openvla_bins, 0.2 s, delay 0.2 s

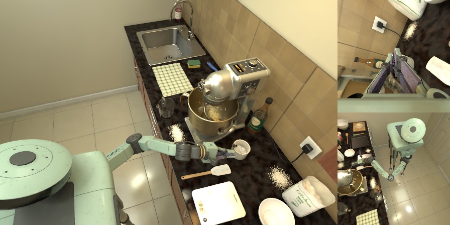R 298 194 966, 95 8 30, -20 90 39, 2. Camera 1037, 0 -63 -78

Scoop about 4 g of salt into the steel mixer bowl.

150 129 124 123 108 109 0
